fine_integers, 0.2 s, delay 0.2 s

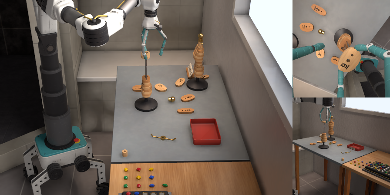R 428 -417 311, -1 1 -100, -93 37 1, 79, tips 0 -52 199, 37 22 200, -38 20 200. Base. Camera -366 -2156 1285, 34 77 -54, 91 -41 0
42784,-41669,31123,17605,-25995,-131,7900,0,-5202,19947,3724,2169,20014,-3762,1996,20012,0,0,0

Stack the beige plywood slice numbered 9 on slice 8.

42821,-41626,30096,17606,-26002,-129,6352,0,-5217,19943,1178,1885,19588,-1162,1748,19589,5,-1,1
